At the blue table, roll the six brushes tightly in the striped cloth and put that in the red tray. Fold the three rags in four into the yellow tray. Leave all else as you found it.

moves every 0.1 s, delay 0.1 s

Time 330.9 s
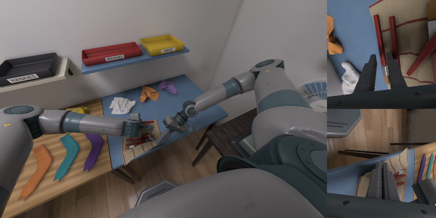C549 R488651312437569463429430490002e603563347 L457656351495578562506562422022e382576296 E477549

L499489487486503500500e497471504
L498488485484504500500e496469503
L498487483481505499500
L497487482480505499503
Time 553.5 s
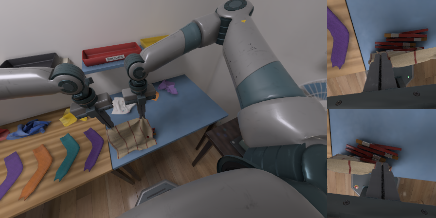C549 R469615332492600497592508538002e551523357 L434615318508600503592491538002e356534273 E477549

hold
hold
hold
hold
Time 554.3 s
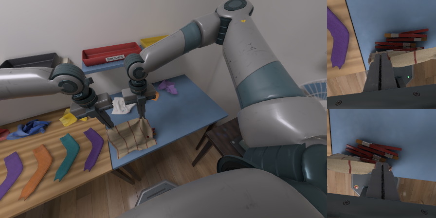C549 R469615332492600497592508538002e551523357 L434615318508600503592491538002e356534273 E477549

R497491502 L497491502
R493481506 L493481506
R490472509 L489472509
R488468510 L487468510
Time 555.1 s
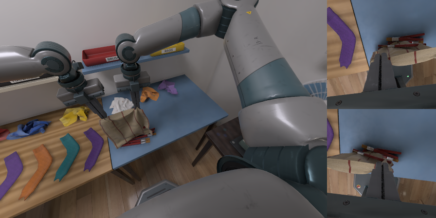C549 R463601338492600497592508538002e550517355 L428601323508600503592491538002e355528270 E477549

R492475518e496491497 L493475518
R492476519e495492497 L492476519
R492478519e494493497 L492478519
R493480518 L492480518
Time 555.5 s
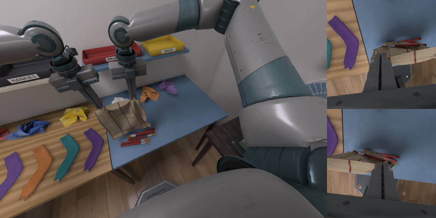C549 R460592345492600497592508538002e549513354 L425592330508600503592491538002e357524270 E477549

R494483515 L494484516
R495487511 L496487512e506494505
R498492506 L498492506e504495503
hold
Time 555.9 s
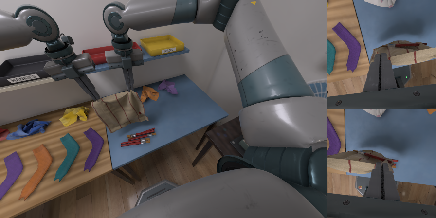C549 R458586351492600497592508538002e547511353 L422586336508600503592491538002e359522272 E477549

L500498500
hold
hold
hold
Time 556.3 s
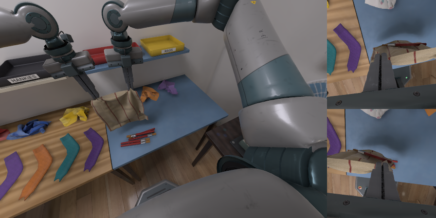C549 R457585351492600497592508538002e547511353 L422585337508600503592491538002e360521272 E477549

hold
hold
hold
hold
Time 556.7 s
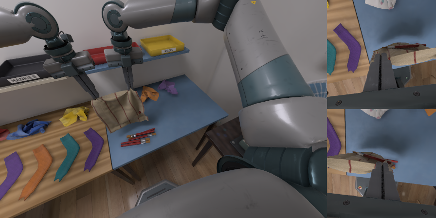C549 R457585351492600497592508538002e547511353 L422585337508600503592491538002e360521272 E477549

hold
hold
hold
hold
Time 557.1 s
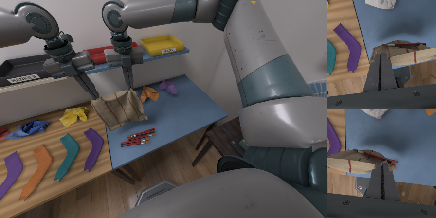C549 R457585351492600497592508538002e547511353 L422585337508600503592491538002e360521272 E477549

hold
hold
hold
hold
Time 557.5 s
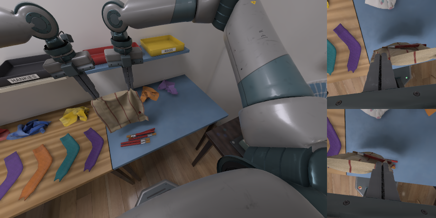C549 R457585351492600497592508538002e547511353 L422585337508600503592491538002e360521272 E477549

hold
hold
hold
hold
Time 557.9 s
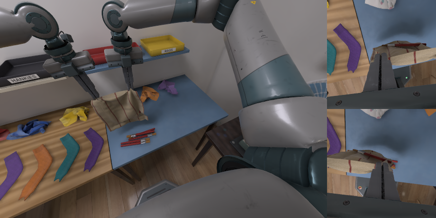C549 R457585351492600497592508538002e547511353 L422585337508600503592491538002e360521272 E477549

hold
hold
R507500508501500501500 L508500507502500500500
R515500516503500501500 L515500515503500501500
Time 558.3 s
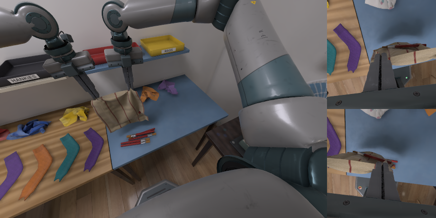C549 R457585351492600497592508538002e547511353 L422585337508600503592491538002e360521272 E477549

R523501525505500502500 L523501524504500502500
R527501529506500502500 L527501529505500503500
R530500533506500503500 L530501533507500503500
R532500535507500503500e534506499 L532500535508500503500e530497527
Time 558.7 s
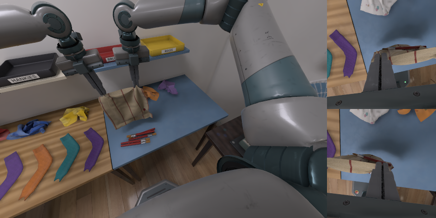C549 R464586359490599502592508539002e555513354 L429585345506600507592492538002e366520279 E477549

R533500537507500503500e535506498 L533500537508500503500e533497528
R533501538508500503500e534507498 L533501538508500503500e535498527
R532501538508500503500e532510498 L533501538508500503500e535500527
R531502537508500502500e530511497 L531502537508500503500e534502525
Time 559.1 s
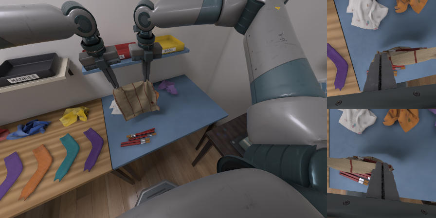C549 R475586373486598510592509539002e568515353 L440586358502599516593492537002e377519288 E477549

R529502535507500502500e527511497 L529502535508500502500e533503522
R526502533507500502500e525511497 L526502533508500502500
R523502532507500503500e522511497 L523502531508500502500
R521503531507500503500e520510497 L521503530507500503500
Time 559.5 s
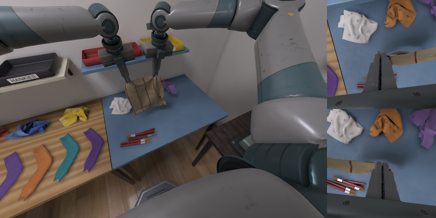C549 R486587386483597519591508540002e579518351 L451587372499597525593492536002e389519296 E477549

R521504531507500503500 L521505530507500503500
R521504531507500503500 L521505532508500503500
R521506532508500503500 L521506533508500503500
R520507532508500503500 L520507532508500503500
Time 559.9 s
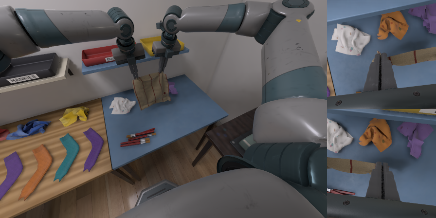C549 R494589398479594527591508541002e587522350 L459589383495594533593492536002e400520302 E477549

R519508531508500502500 L519508531508500503500
R518508530507500502500 L518509530508500502500
R516509528507500502500 L517509528507500502500
R515510526506500503500e510512499 L515510525507500502500e528512510
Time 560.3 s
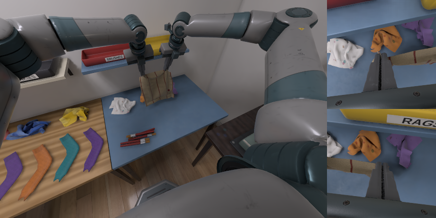C549 R501592410476590535591507542002e593527349 L466592395492591541593493535002e411524307 E477549

R513510521505500502500 L513510521506500502500
R511510517505500502500 L510511517505501502500
R507511512 L507511512504501501500
R504512508503500501500 L504512508
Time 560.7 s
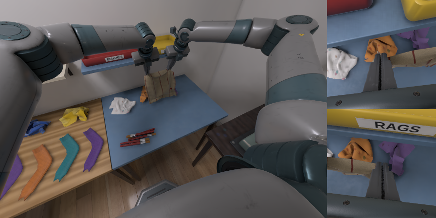C549 R506596419474587541590507542002e597531348 L471596404489588547594493535002e419528310 E477549

R502512503 L503513502
R501514498 L502514498501500500500
R502516494 L502516494
R503517491 L502517491
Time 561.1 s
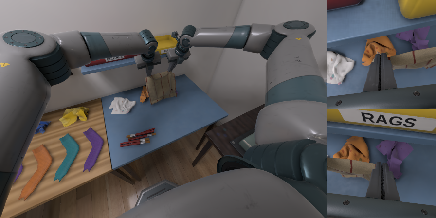C549 R508601421473586543590507542002e598534348 L473601406489586549594492534002e421531311 E477549

R503516490 L502517489
R504515488 L503516488e500505501
R504513486499500500500 L504513486e500504501
R506511484 L506510484499500500500e501504501
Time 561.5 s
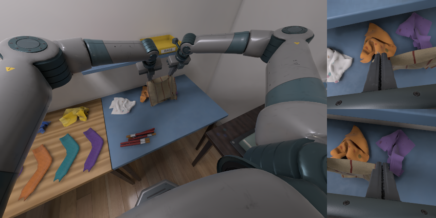C549 R509608418473586544590507542002e600537347 L474608403489586550594492534002e420534312 E477549

R507509481 L507509481e499503500
R508508478499500500500 L508508478
R509508476e510501494 L509508475499500499500
R510510474498500499500e512502493 L510510474
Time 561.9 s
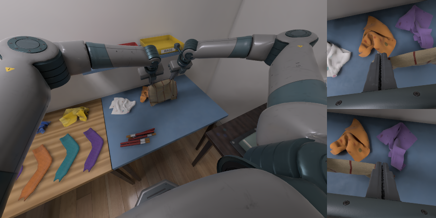C549 R511612412473586543590507542002e604539345 L476612398489586549594493534002e419534312 E477549

R510513473 L510514472498500499500
R511518471498500499500 L511518471
R512523469 L512523469498500499500
R513527468498500499500 L513527468498500499500e504512503
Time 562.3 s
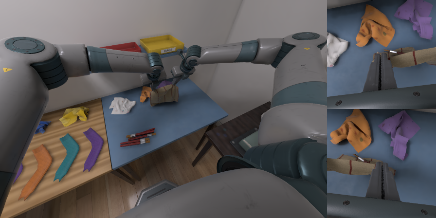C549 R515617403474587541590507542002e609540342 L480617388490587548594492534002e418535312 E477549

R513530467 L513530466e504514503
R513532466 L513531466498500499500e505514503
R513532466499500500500 L513532466
R513530467 L512531467
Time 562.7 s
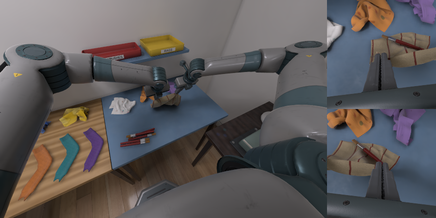C549 R520628392475588540591507542002e614545339 L485628377491588546594492534002e418539312 E477549

R512528469499500500500 L512528468
R512527469e510512492 L512526469
R512526469e510511493 L511525469
R511525469 L511526469
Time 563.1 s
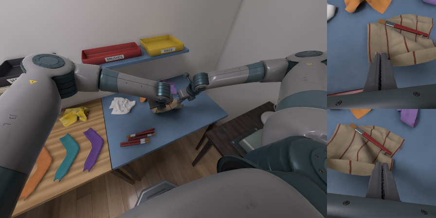C549 R525639380475588539591508542002e619551336 L489639366491589545594492534002e420545313 E477549

R511524470e506509494 L512525470e513517503
R511522472e509514491 L511523472
R510520473e508512492 L510520474
R510518475 L509518475
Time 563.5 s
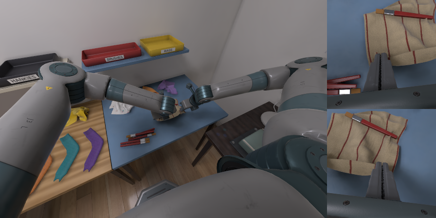C549 R529648370475588539591508542002e622555333 L494648355491589545594492534002e424551314 E477549

R508514478 L508514477
R507512479 L507512479
R507511481 L507511481
R507510482 L507510482
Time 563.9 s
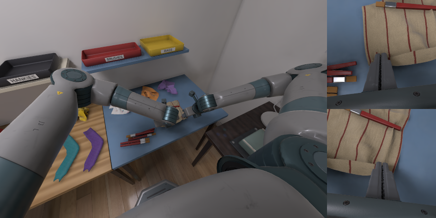C549 R532654362475589539591508542002e625559330 L497654347491589545594492534002e427556315 E477549

R506508485 L506507485
R504506488 L504505488e504513499
R502502492 L502503492
hold
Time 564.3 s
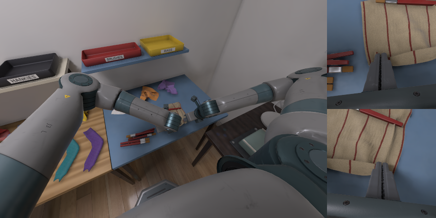C549 R534658357475589539591508542002e627561328 L499658342491589545594492534002e429560315 E477549

hold
hold
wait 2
R499499499
R498499499 L498499499
